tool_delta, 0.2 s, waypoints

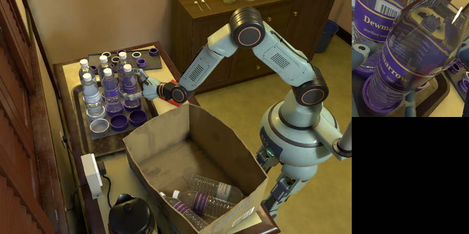R -187 914 1037, -86 27 42, 45 2 89, 103, tips 0 -60 146, 52 30 146, -52 30 147. Base. Camera 1021, 0 73 69, 100 0 0

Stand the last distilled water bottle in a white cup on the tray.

R501500497500500500498t500502500i498499500m502499500
